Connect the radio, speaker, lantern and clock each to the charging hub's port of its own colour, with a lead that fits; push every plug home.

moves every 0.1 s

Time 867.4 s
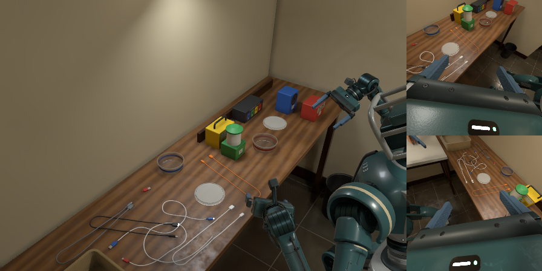C536 R621687536422554468448473581110e713712570 L554705445501550587598515490110e586730354

hold
hold
L498500501500500501500
L496500502501500503500
L493499504501499504500
L490499506501499506500e493503505
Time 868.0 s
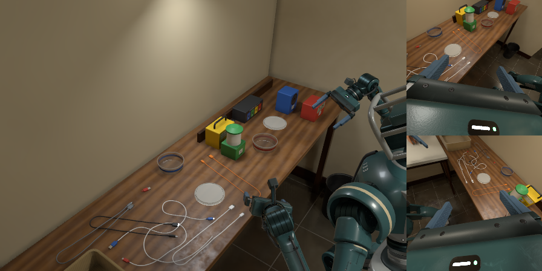C536 R621687536422554468448473581110e713712570 L552705446498549587598519491110e585730355

L486498508502499508500e491505507
L484497509503499509500e491505508
L482496510502499511500e489504508
L479495511502498513500e488504509
L476494513502498515500e487504510
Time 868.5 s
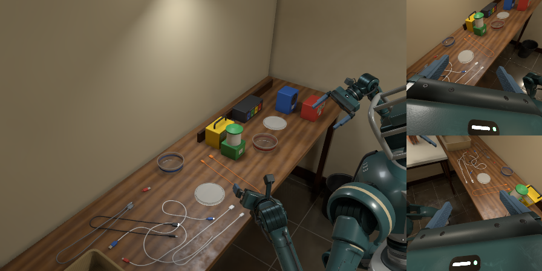C536 R621687536422554468448473581110e713712570 L543703451488544589593537494110e579732359

L475492515503498517500e486504512
L474490516502497519500e484504513
L473488516501497521500e483502513
L472485517501497523500e483500514
L471481518501497525500e482500515
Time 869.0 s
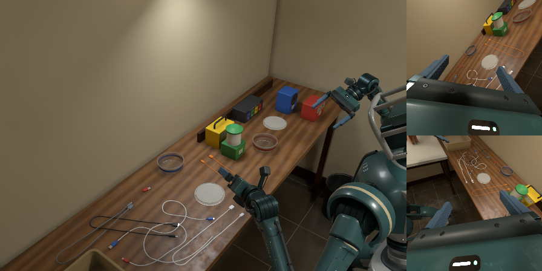C536 R620687536422554468448473581110e713712570 L527695461468532589570572500110e570733366

L472478518500496528500e481498516
L472474518499495530500e481496516
L472470517499494532500e482495516
L474466515499493535500e484496516
L477464513500492536500e486499516
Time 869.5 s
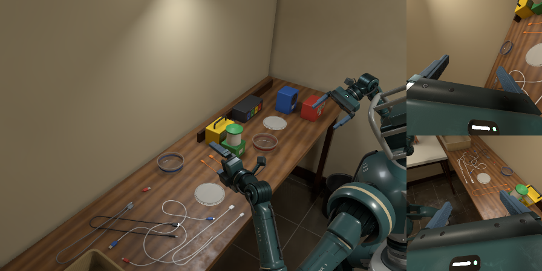C536 R620687536422554468448473581110e713712569 L513679470446506584517599503110e560731374

L481463511501492536500e489502515
L487463510501491538500e492504515
L495464510500491539500e494505515
L503464511499492540500
L511466513499492541500
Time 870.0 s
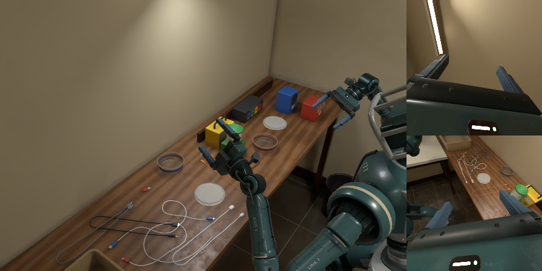C536 R621687536422554468448473581110e713712569 L510659476444464575446584500110e555731382

L520469516498492542500
L529472519496492543500e493503516
L538476522495493544500e492500514
L544483525495493545500e493501515
L550490528495494545500e493500517
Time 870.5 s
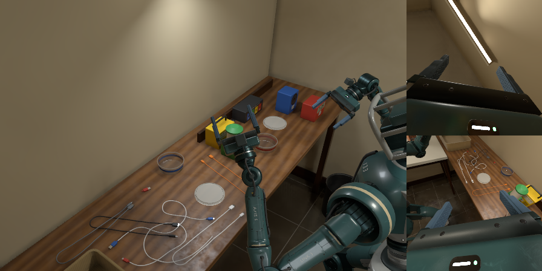C536 R621687536422554468448473581110e713712570 L527647486473436572404525486110e551733392

L556496530494495546500
L561503532494496548500
L563512532493498549500e490492517
L562521532492499549500e490489516
L558531531491500548500e490486515
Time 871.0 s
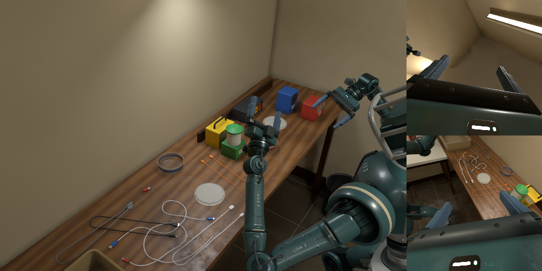C536 R620687536422554468448473581110e713712570 L563653505530447580429432482110e546730401

L553539529490501548500e489484515
L542547526488501547500e489481513
L530553523487500547500e490480512
L516555519486499545500e491478510
L503556515484497544500e491475507
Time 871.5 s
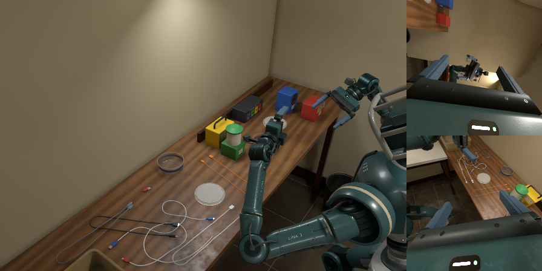C536 R620687536422554468448473581110e713712570 L580681518552506585509400502110e541720409

L490553510483496542500e492475506
L478548505483495539500e494477506
L468541501484493537500e495477504
L462533496484492534500e495477501
L458526493485491531500e497478502
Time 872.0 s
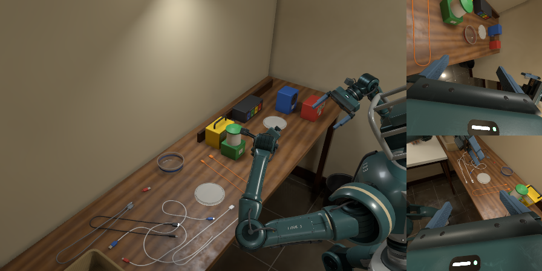C536 R621687536422554468448473581110e713712570 L564704519517558580568435533110e537707411

L457518490486491528500e498480502
L457512488487491526500e498482499
L459506486488490523500e499484501
L462501485490490520500e499487499
L467499485491491517500e500487500
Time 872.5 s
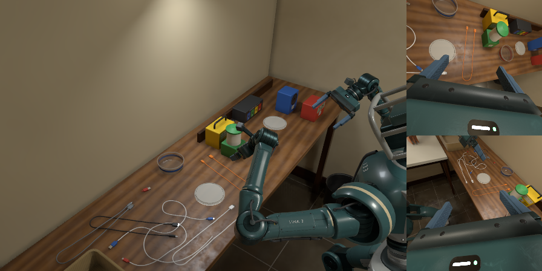C536 R621687536422554468448472581110e713712569 L544708513478572566580474555110e537698410

L471497487492492515500e499491499
L476495488494493512500e500491499
L481496489495494509500e500494498
L486496492496495507500e500494499
L491498495498497505500
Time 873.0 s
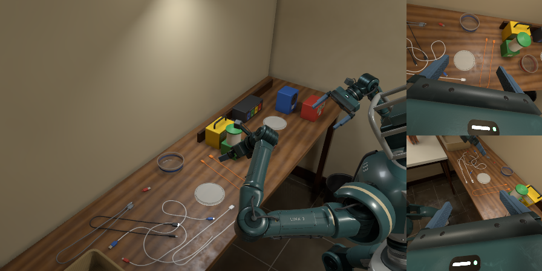C536 R621687536422554468448473581110e713712569 L531706507454571553574499567110e537694410

L495499498
L499499499
L500499500500500500500
hold
hold
hold
